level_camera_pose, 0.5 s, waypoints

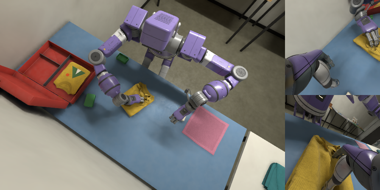R 18 1074 319, 0 100 0, 94 0 35, 96, tips 15 -12 123, 21 96 126, 4 106 126, -13 107 121. L 289 956 190, 1 100 -1, 76 0 65, 44, tips 15 -18 124, 21 -77 125, 4 -76 125, -13 -77 121. Base. Camera 1899, 7 94 32, 100 -8 0
R505769330500600500594500535096t500500500i500500500m500500500r500500500 L572739298501600499576500565044t500500500i500500500m500500500r500500500 B500500500

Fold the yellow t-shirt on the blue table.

R505769331499600500576501565096t500500501i500499500m500501500r500499500 L572739298500600499576500565044
